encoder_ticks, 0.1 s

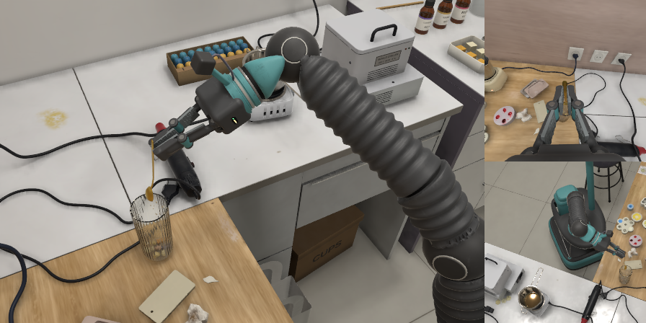R joints 16 15 45 51 79 121, 660 14 1025, 66 61 -44, 72 -68 15, 5. Torso joints 55. Camera 394 449 1499, 22 -67 -71, -95 -31 1
2229,2223,2565,2632,2945,3425,5,55

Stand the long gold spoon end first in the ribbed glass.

2222,2236,2548,2604,2965,3452,0,55
